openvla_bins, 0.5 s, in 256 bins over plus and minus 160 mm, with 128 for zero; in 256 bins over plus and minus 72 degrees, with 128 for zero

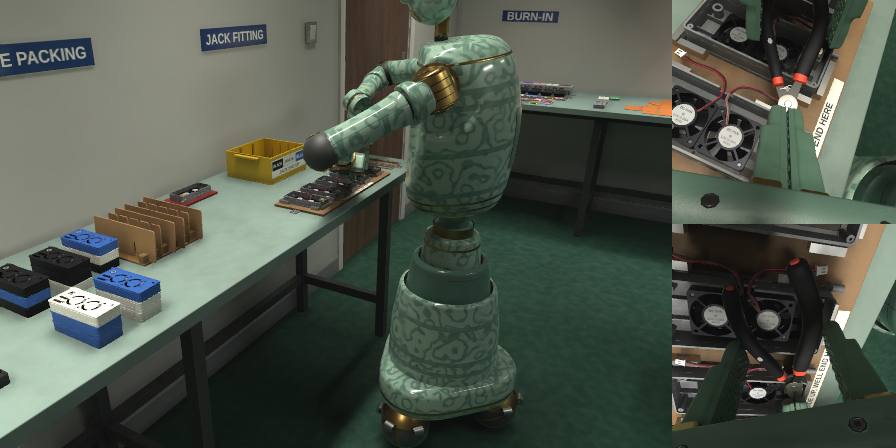R 70 -196 1896, 1 98 20, 99 2 -13, 55. L 52 -157 1823, 18 30 93, 97 11 -23, 0. Base. Camera 607, 0 -92 -38

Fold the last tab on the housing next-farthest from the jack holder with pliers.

128 129 129 128 128 128 109 129 132 129 128 128 128 12 128 128 128
